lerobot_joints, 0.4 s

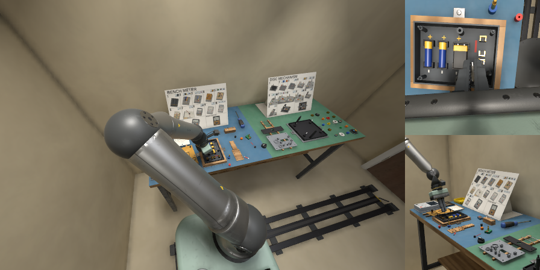R joints -58 44 -58 129 28 27 65, 438 -24 68, 6 -40 -92, -99 -14 -1, 5. Torso joints 518. Base. Head -14 48. Camera 8 131 727, 64 -16 -75, -24 -97 0
{"j1.pos": -57.5, "j2.pos": 44.2, "j3.pos": -57.5, "j4.pos": 128.6, "j5.pos": 28.4, "j6.pos": 26.7, "j7.pos": 65.3, "grip.pos": 4, "t1.pos": 517.8, "forward.pos": 0.0, "left.pos": 0.0, "turn_left.pos": 0.0, "pan.pos": -14.0, "tilt.pos": 48.4}

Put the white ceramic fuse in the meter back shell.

{"j1.pos": -57.3, "j2.pos": 48.1, "j3.pos": -56.4, "j4.pos": 128.7, "j5.pos": 32.2, "j6.pos": 28.6, "j7.pos": 71.2, "grip.pos": 0, "t1.pos": 517.9, "forward.pos": 0.0, "left.pos": -0.1, "turn_left.pos": 0.0, "pan.pos": -14.0, "tilt.pos": 48.4}
